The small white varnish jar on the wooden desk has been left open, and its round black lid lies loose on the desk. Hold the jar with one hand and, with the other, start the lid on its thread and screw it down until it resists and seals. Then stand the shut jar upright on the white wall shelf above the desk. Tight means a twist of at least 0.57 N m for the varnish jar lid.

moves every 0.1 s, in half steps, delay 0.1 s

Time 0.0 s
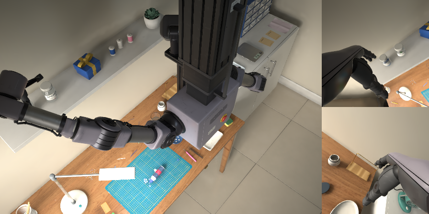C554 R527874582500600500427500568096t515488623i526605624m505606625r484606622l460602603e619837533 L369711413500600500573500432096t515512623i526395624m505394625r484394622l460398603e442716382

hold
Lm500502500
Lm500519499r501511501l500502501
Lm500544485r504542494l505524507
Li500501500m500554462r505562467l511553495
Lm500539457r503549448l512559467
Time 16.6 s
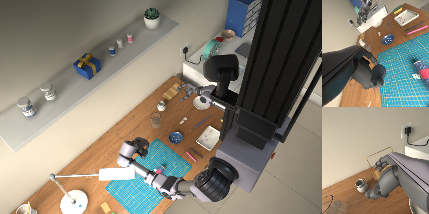C554 R513895562421559482478500598072t515503624i524590626m505590625r489540566l473538560e610859485 L455901463499600500457499410027t516484625i523428626m505455562r488457555l472459551e497852387

R500528500e500528500 L500528500e500528500
R500540500e500540500 L500538500e500540500
R500538500e500540500 L500538500e500540500
R500526500e502530500 L500526500e500530500
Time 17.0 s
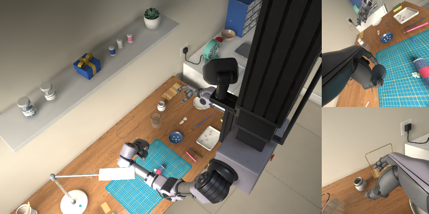C554 R513902562421559482478500598072t515503624i524590626m505590625r489540566l473538560e610866485 L455908463500600499457499410027t515484625i523428626m505455562r488457555l472459551e497859387

hold
hold
hold
hold
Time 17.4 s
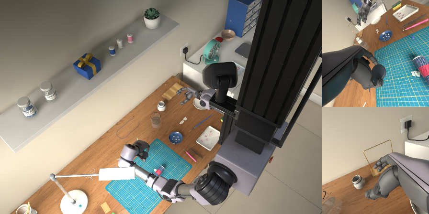C554 R513904562421559482478500598072t515503624i524590626m505590625r489540566l473538560e610868485 L455910463499600500457499410027t515484625i523428626m505455562r488457555l472459551e497861387

hold
R480510501t500502500i500499500m500498500
R460522501i500501500m500499500
R442530500t500512500i500496500m500494500r500500498l500500499
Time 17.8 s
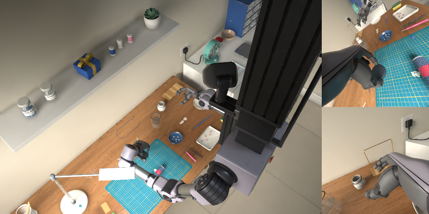C554 R509906562421559482478500598070t515505624i524590626m505589625r489540566l473538560e605868485 L456910463499600500457499410027t515484625i523428626m505455562r488457555l472459551e497861387

R438534500t500501500i500498500m500499500r500500499l500499500
R434536500500502500500t500505500i500498500m500497500l500500499
R434536502t500495500m500502500r500500501l500500501
R436538500
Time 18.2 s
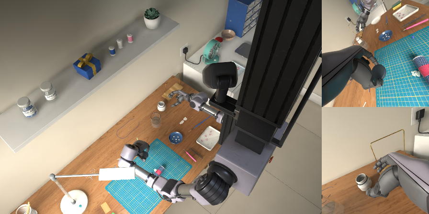C554 R495913562421559483479500598063t515510625i524588626m505586625r489540565l473537559e588867485 L455910463499600500457499410027t515484625i523428626m505455562r488457555l472459551e497861387

R444536500
R456534497
R464530496
R472528496
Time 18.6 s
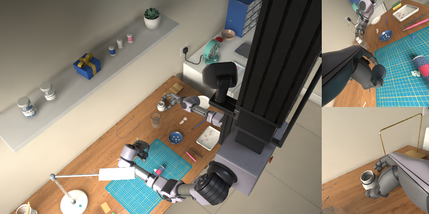C554 R484921561421559483479500598067t515506625i524588626m505588625r489540566l473537560e576863487 L455910463499600500457499410027t515484625i523428626m505455562r488457555l472459551e497861387

R480522497
R490512499
hold
hold
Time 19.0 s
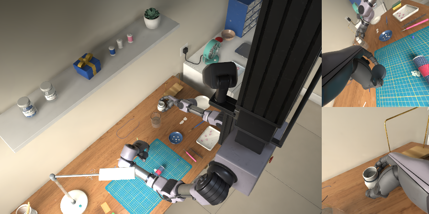C554 R482924561421559483479500598067t515506625i524588626m505588625r489540566l473537560e572861488 L455910463499600500457499410027t515484625i523428626m505455562r488457555l472459551e497861387

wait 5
R500500502
hold
hold
hold
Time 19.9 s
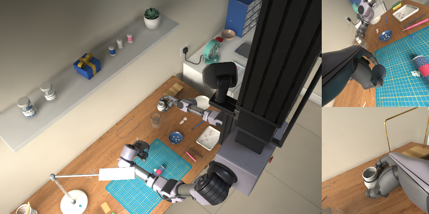C554 R482924561421559483479500598067t515506625i524588626m505588625r489540566l473537560e571861488 L455910463499600500457499410027t515484625i523428626m505455562r488457555l472459551e497861387

Rt500503500i500498500m500496500
Rt500504500i500497500m500495500
Rt500504500i500497500m500495500
Rt500504500i500496500m500495500
Rt500504500m500495500
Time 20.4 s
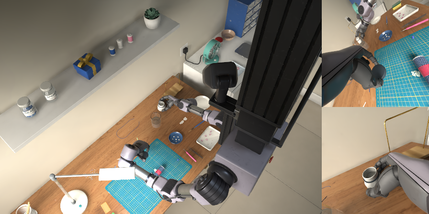C554 R482924561421559483479500598058t515510625i524584626m505582625r489540566l473537560e571861488 L455910463499600500457499410027t515484625i523428626m505455562r488457555l472459551e497861387

Rt500504500i500496500m500495500
Rt500504500i500496500m500495500
Rt500499500i500495500m500499500
Ri500495500
Ri499495500
Rt500509499i500496499m500495499l500500499
